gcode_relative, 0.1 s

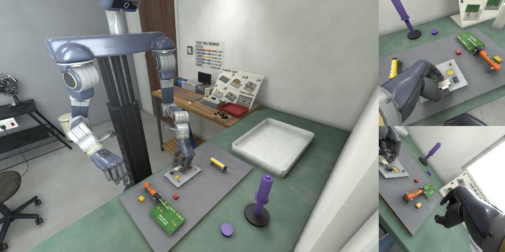R 390 -260 126, 37 -6 -93, 87 36 33, 17, tips 15 25 124, 15 70 126, 7 43 74, -10 40 66, -21 39 59. L 414 -4 41, -12 -43 -89, -99 1 13, 18, tips 15 -24 125, 15 -70 125, 7 -43 74, -10 -40 66, -21 -40 58. Base. Camera 897 -364 631, -63 58 -52, 68 73 -2

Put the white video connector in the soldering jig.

T1 G91 G1 X0.0 Y0.0 Z0.0 A0.0 B0.0 C0.0 S17.6
T2 G91 G1 X0.9 Y-0.4 Z3.7 A0.0 B0.0 C0.0 S19.8
